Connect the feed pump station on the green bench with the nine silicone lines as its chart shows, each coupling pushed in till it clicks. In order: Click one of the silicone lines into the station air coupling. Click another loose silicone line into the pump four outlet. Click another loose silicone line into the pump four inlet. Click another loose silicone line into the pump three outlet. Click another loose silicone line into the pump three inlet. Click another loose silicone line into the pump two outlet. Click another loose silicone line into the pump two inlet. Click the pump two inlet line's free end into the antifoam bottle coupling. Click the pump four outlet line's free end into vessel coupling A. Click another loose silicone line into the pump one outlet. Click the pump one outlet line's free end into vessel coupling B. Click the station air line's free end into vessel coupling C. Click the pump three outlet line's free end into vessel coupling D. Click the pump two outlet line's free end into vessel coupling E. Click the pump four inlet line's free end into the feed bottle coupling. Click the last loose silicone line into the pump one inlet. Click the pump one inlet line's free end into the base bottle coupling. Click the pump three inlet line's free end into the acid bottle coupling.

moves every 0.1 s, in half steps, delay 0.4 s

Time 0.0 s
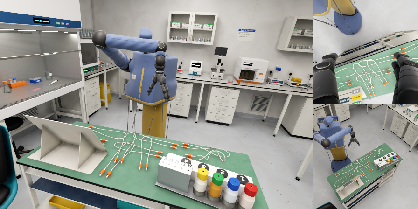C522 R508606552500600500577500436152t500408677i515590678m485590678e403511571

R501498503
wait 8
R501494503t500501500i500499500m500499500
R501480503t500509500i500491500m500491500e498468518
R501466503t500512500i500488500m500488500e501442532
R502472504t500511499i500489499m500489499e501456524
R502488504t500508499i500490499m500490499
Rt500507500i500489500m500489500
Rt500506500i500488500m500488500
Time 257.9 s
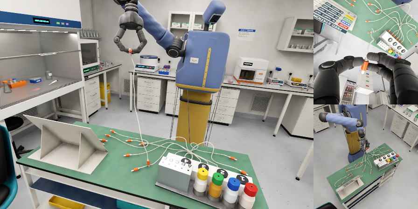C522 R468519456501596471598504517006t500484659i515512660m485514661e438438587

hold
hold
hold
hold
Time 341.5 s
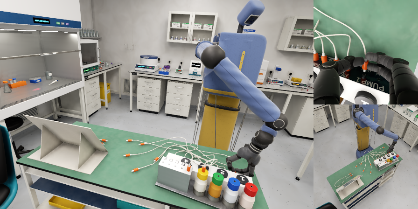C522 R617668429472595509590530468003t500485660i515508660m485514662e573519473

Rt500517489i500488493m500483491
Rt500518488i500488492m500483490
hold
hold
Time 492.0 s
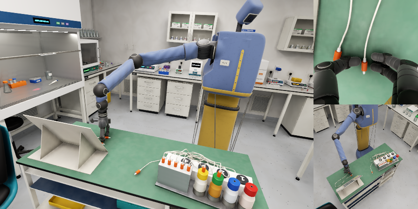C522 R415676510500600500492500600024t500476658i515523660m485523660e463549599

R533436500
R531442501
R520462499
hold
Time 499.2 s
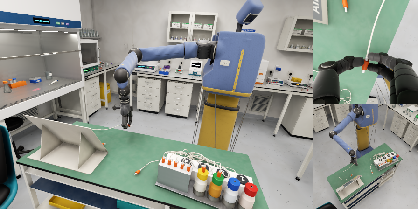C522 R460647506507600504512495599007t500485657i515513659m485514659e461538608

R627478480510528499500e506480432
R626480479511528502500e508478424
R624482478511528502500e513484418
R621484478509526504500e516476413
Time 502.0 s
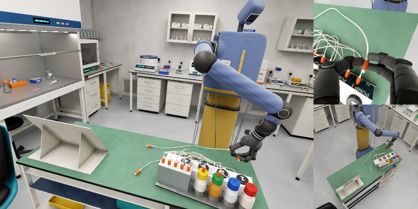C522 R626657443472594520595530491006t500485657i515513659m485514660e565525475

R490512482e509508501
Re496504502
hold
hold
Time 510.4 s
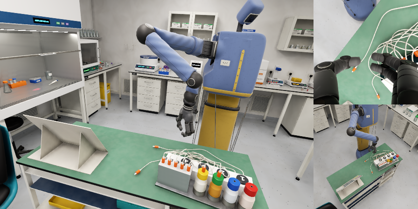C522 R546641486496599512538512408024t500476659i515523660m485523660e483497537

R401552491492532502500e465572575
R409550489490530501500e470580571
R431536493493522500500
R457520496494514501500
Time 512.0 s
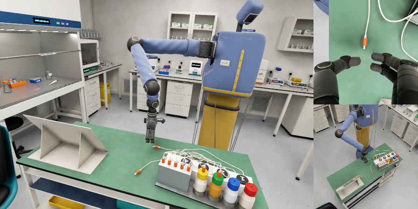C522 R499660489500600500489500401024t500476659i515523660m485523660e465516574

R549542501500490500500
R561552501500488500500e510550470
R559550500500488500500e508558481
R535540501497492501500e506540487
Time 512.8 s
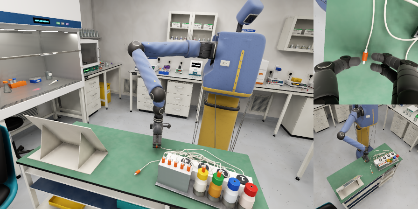C522 R510671489500600501498501400024t500476659i515523660m485523660e467525568

R504504500
R503500502
hold
hold
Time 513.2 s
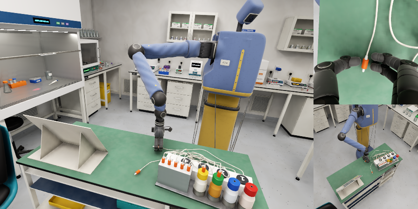C522 R511676489500600500499500400024t500476659i515523660m485523660e467528566

Rt500504500i500495500m500495500
R501500503
Rt500504500
Rt500503500i500495500m500496500
Ri500496500m500496500
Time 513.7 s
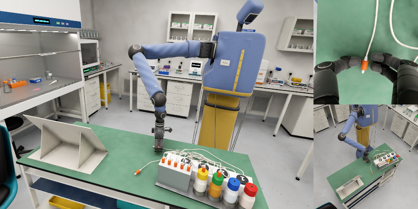C522 R512677489500600500500500400024t500477658i515523660m485523660e467529566

Rt500503501i500496501m500496501
R502498501t500503501i500496501m500496501
Rt500498500i500499500m500501500
R502500501t500505497i500495498m500495498
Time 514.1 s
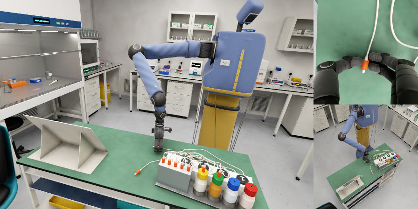C522 R511677489500600500500500400015t500481658i515517660m485518659e467529566

Rt500512493i500490494m500490495
R502492501t500517491i500487493m500486493
R503482502
R503470502
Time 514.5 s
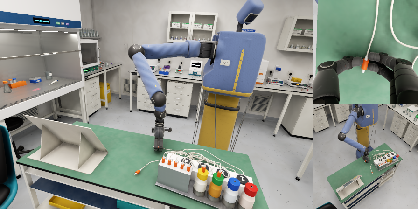C522 R511677489500600500499500400011t500481659i515514660m485515660e467529566

R503462502i500487493
R503458499
R503462499t500515491e498480503
R502476501
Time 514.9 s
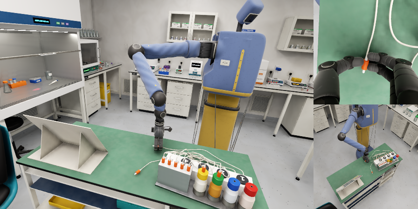C522 R511676489500600500499500400007t500484658i515513659m485514659e467528567

hold
hold
hold
hold
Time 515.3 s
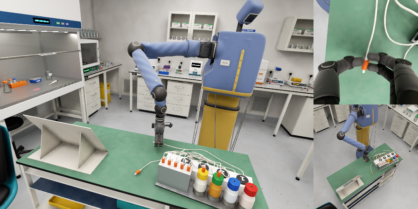C522 R511668489500600500499500400006t500484658i515512659m485514659e466524569

R504480500498500499500
R512460500495498497500
R535438501483496489500
R563426498471494482500
R586424496463492476500e475496608
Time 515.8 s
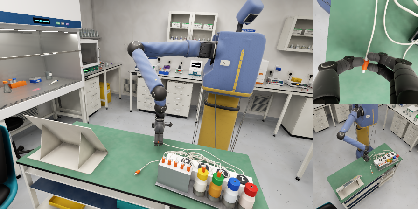C522 R511667489500600500499500400006t500484658i515512659m485514659e466523569

R599428490459494471500e481506607
R606434483459496468500e488520599
R606440476459498468500e491530587
R605442470459502468500e495528571
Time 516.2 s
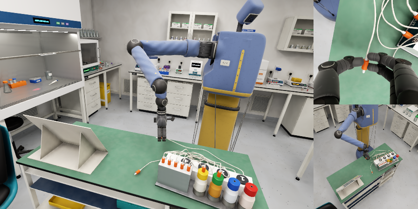C522 R518656488508599489502488401006t500484658i515512659m485514659e463521581

R608446470458504466500e498536558
R608442465459508464500
R605444463460510462500
R605450456460512462500
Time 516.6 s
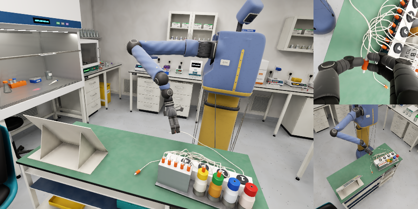C522 R537643485525590465500464407006t500484658i515512659m485514659e460523599

R602452449461516461500e510572480
R600456441464520460500e516582453
R598460433466524461500e526600431
R591468426467528462500e539622418
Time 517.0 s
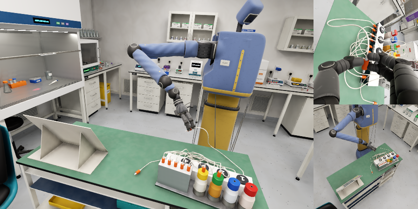C522 R563630475543566438483439423006t500484658i515512659m485514659e460531605

R582472422471530464500e552632412
R574478422475530465500e565638411
R565484425478530467500e576636416
R558488425480532468500e588636419
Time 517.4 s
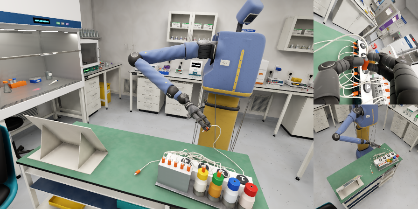C522 R581621464547540421459431441006t500484658i515512659m485514659e464548593

R543498418482534469500e601632422
R533510409485536469500e613630425
R522518404487538468500e621622431
R510524404490540467500e629612433
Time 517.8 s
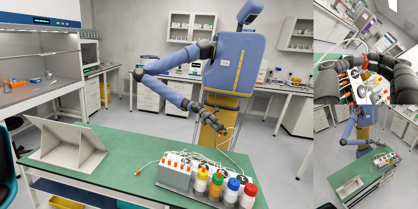C522 R599615444535512407430437466006t500484658i515512659m485514659e476574573

R498528403493542467500e634602437
R483534401496546466500e641592441
R470538399498548466500e650588449
R464536401500548467500e655586462
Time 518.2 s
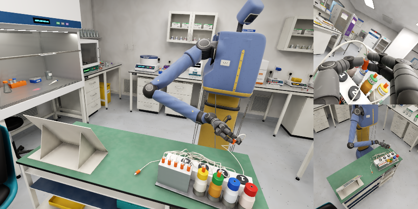C522 R605616427516498401414450488006t500484658i515512659m485514659e498599557

R465530411503540473500
R475520436503524485500
R486510460
R495504482
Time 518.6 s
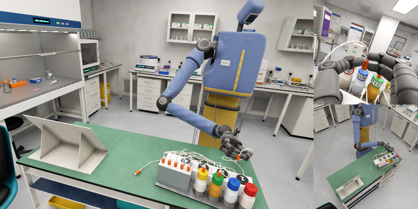C522 R600623403480493402405476521006t500484658i515512659m485514659e526618545

hold
hold
hold
hold
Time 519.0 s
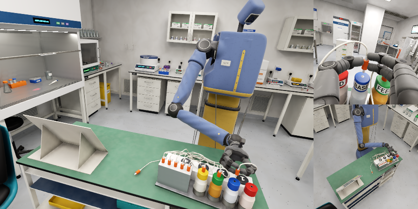C522 R594628388462497407408487538006t500484658i515512659m485514659e544626539

hold
R500506500501500498500
R498516499
R500518500501500498500e498500499
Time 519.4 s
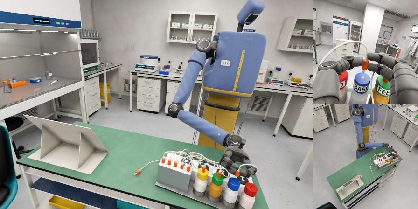C522 R593628387462498408408487538006t500484658i515512659m485514659e545626538

R504512500e498498499
R504510500
R503510502
R503508502
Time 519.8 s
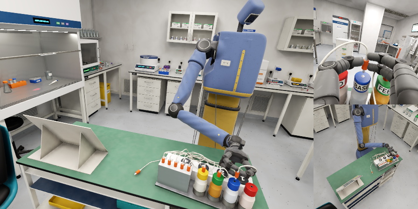C522 R593630387462498408408488538006t500484658i515512659m485514659e545626539

R502508501
hold
hold
hold
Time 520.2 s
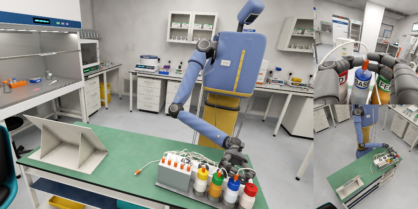C522 R593633387462499408408488538006t500484658i515512659m485514659e545627539

hold
hold
hold
hold
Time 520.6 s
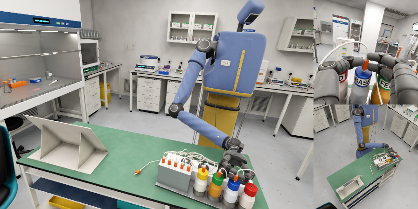C522 R593635387462499408408488538006t500484658i515512659m485514659e546627539

R504504500502500504500
R506508502503500507500
R506512502501500506500
R504514500
R504516500
R503516502
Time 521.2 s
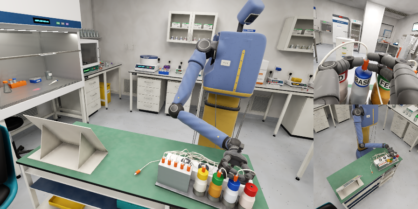C522 R593635387462499408408487538006t500484658i515512659m485514659e546627539

R503512502
hold
R503508502e498496496
R503502502
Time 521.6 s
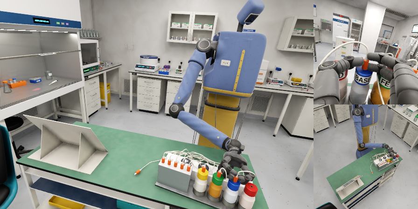C522 R593637387462499408409485538006t500484658i515512659m485514659e546627539

hold
hold
R503498502
R504494500
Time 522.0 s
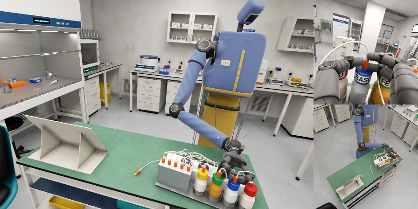C522 R593637387462499408409485538006t500484658i515512659m485514660e546627539

R504494500
hold
hold
Rt500513492i500489494m500488494
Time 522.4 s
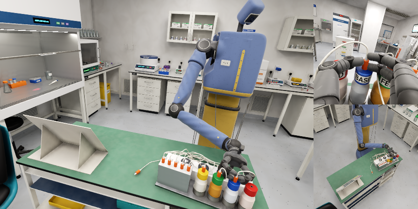C522 R593637387462499408409485538006t500484658i515512659m485514660e546627539

R504496500t500505496i500498497m500496497
Rt500495500i500507500m500505500
R503496502t500492502i500510501m500508501
R506494509t500491502i500510501m500508501
R510494518t500494501i500506501
R514492530t500498499i500502500m500502500
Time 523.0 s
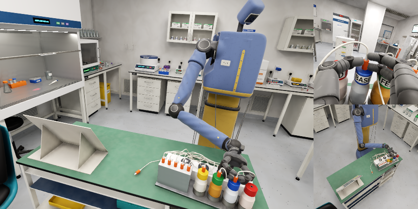C522 R593636387462499408409485538008t500484658i515513659m485515660e546627539

R517490540e505520525
R520488546e516534541
R522486550e524542551
R522486547t500501500e528542552
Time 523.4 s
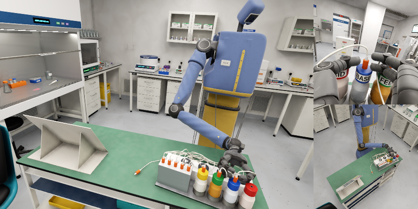C522 R594636389462499407409485538024t500476659i515523660m485523660e546627540

R517488540e529536547
R511492524e521522530
Rt500500501
hold
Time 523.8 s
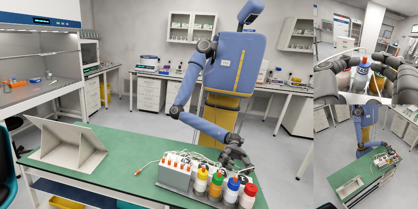C522 R598634398462500407408485537025t500476658i515523660m485523660e549634548

hold
R503498502
Rt500499500
R503496507
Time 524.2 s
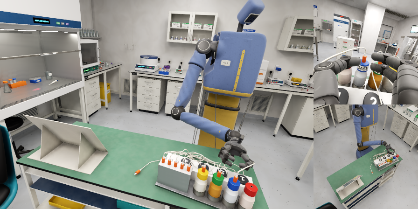C522 R600632403462499407409485538024t500477658i515523660m485523660e553639555

R500492519
R495488533e500516536
R490480541e505524551
R491470544e496516540
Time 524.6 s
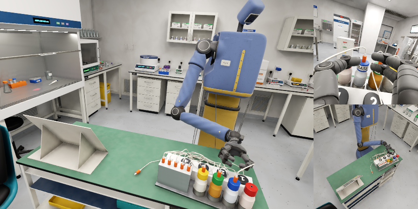C522 R600632403462499407409485538024t500476659i515523660m485523660e553639555

R493460541
R494454532e504512531
R494446524e517516533
R496444521e509508515
